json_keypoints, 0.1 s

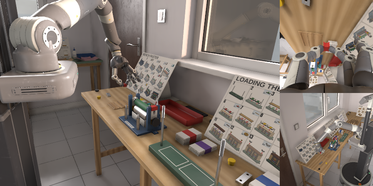R 412 501 113, 19 -37 -91, 92 39 4, 13, tips 0 -20 175, 30 94 176, 0 16 178, -30 95 176. Base. Camera 236 -723 463, 21 92 -32, 98 -22 2
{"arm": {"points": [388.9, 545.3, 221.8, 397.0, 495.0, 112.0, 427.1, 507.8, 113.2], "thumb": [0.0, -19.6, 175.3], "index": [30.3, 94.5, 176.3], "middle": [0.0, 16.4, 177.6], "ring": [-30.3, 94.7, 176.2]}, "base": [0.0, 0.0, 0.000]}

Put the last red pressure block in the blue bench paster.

{"arm": {"points": [397.1, 524.3, 228.6, 403.8, 474.9, 119.0, 423.1, 479.9, 119.7], "thumb": [0.0, -2.2, 167.6], "index": [30.3, 94.4, 176.4], "middle": [0.0, -11.5, 163.8], "ring": [-30.3, 94.8, 176.1]}, "base": [0.0, 0.1, 0.000]}
